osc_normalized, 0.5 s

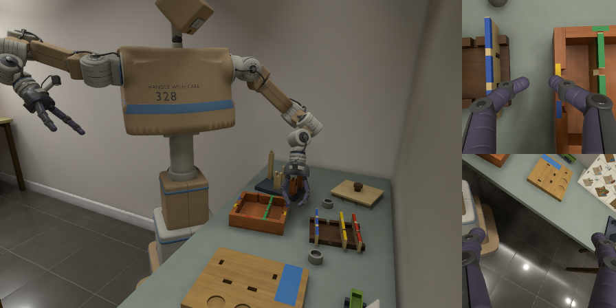R 228 -368 382, 46 58 -67, 89 -33 32, 126, tips 0 -74 146, 0 74 147. L 363 325 89, 41 -26 -88, -59 -80 -3, 23, tips 0 20 146, 0 -20 146. Base. Camera 1152 -219 596, -88 34 -33, 35 94 1

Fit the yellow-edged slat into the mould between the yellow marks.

[0.002, 0.002, 0.000, 0.000, 0.000, 0.000, -1.00, 0.000, 0.000, 0.000, 0.000, 0.000, 0.000, 0.495, 0.504, -0.002, -0.053, -0.001, 0.010, 0.63, 0.000, 0.000, 0.000, 0.000, 0.000, 0.000, 0.000, 0.000, 0.000]
